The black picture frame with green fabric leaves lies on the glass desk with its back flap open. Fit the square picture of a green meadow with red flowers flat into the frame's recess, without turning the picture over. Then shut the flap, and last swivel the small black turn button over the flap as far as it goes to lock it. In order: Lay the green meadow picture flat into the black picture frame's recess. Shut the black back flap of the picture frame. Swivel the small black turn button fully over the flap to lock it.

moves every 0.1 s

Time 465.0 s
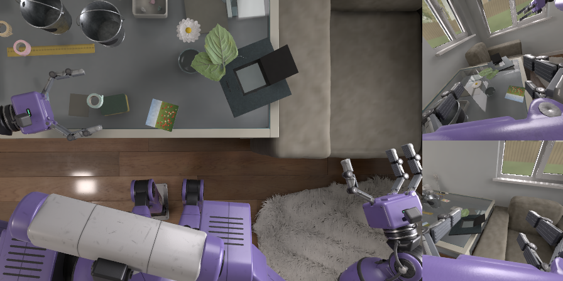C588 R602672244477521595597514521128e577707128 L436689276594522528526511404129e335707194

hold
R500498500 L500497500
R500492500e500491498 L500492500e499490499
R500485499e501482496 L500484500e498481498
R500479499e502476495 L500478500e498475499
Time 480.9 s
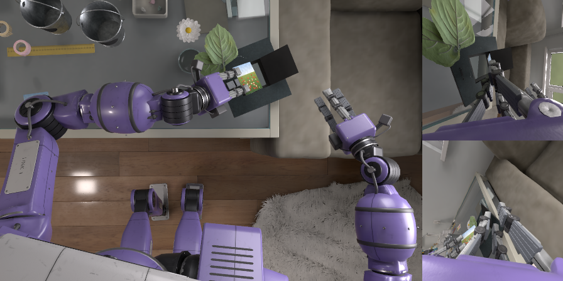C588 R594713284472555579535582456006e602661153 L532717295566566535561425527000e407687266

R495533518492505512500 L515501516495507504500
R493533520495503508500 L507501508497503502500
R492532521497502503500 L502501502
R493528519499501501500 L500501500500500500500
R494522515
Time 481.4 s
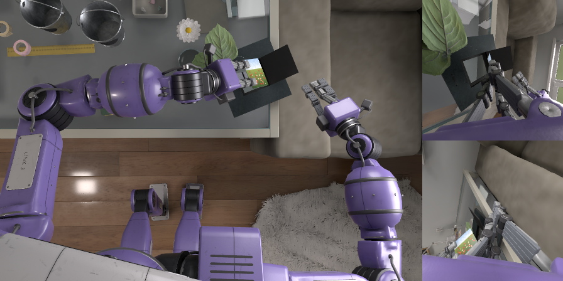C588 R590731295469557576521582447000e603669168 L536717299565571527565429527000e412681270

R496513508
hold
hold
hold
hold
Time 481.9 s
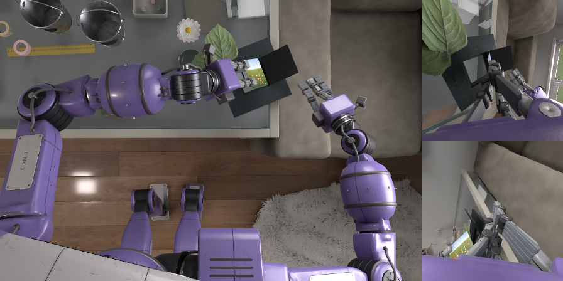C588 R589734297469557576522582447000e603671170 L536718299566571527565429527000e412681270

hold
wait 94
L502509501
L504518503
L505520503
L505517502
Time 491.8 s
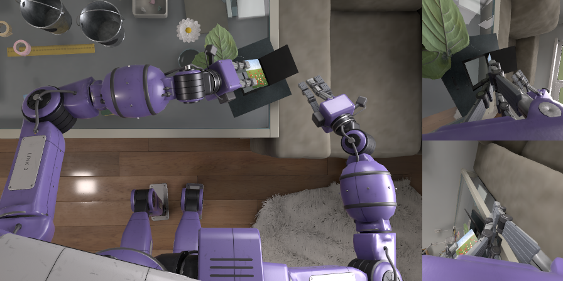C588 R589734297469557576522582447000e603671170 L537723300565571527565429527000e414684268

L504513501
L503509501500500500510
L502505501500500500506
hold
L500500500
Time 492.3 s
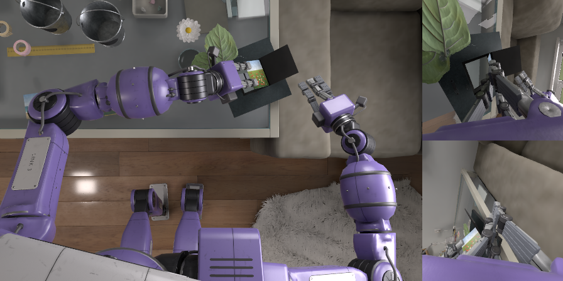C588 R589734297469557576522582447000e603671170 L539728301566571527565429527006e415686267

hold
hold
L501499500500500500514
L503495501
L506492502
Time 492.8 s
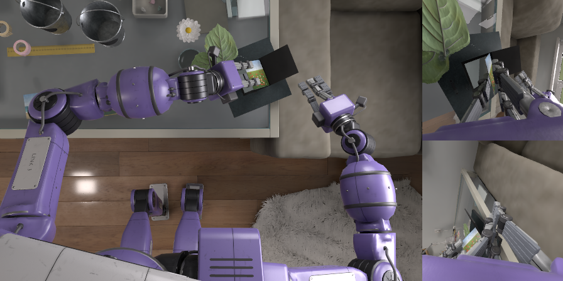C588 R589734297469557576522582447000e603671170 L539727301566571527565429527013e416685268

L503496501
L498502500
L495506499
L494507498
L494509497
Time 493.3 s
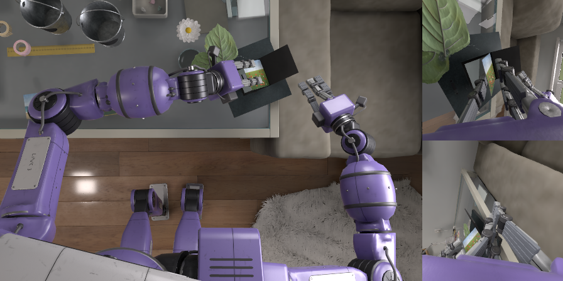C588 R589734297469557576522582447000e603671170 L538728301565571527565429527026e415685267

L493509497
L492509497
L492509497
L492510496
L492509496
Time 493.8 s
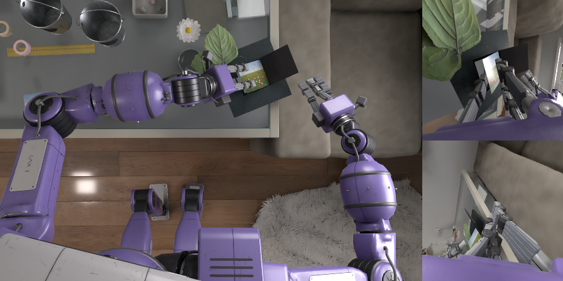C588 R589734297469557576522582447000e603671170 L534733299566571527565429527026e411688265

L490505496
L489499496
L488494496
L488489495
L486486495
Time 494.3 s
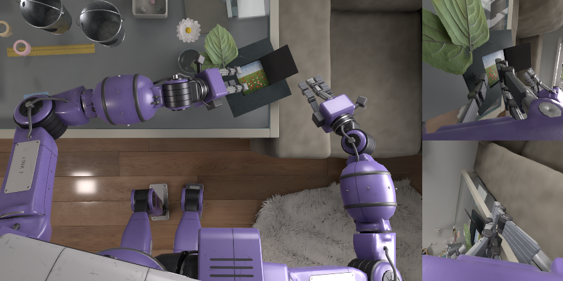C588 R589734297469557576522582447000e603671170 L528731297566571527565429527026e405688264

L487484495
L492490497
hold
L501500500
hold
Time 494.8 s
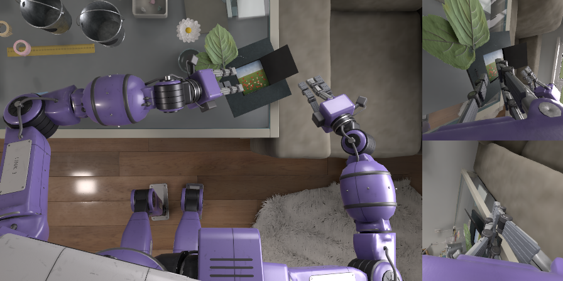C588 R589734297469557576522582447000e603671170 L525727295565571527565429527026e401686265

hold
hold
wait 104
R496500509 L496497501503503499500
R491499519 L491494502506507498497
R488498524 L487492503509510497500
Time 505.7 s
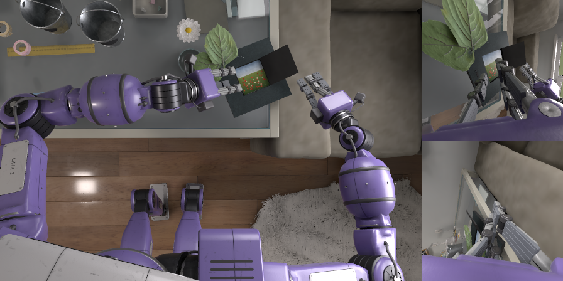C588 R587734301469557576521582447000e604671174 L523726295568569527566427520026e398685265

R488497522 L486490504511512496495
R487491514 L489492505511513496500
R485484507 L492495508511512496500
R483480500e508467507 L495498510512512495500
R482478496e508460506 L496500511512513496500
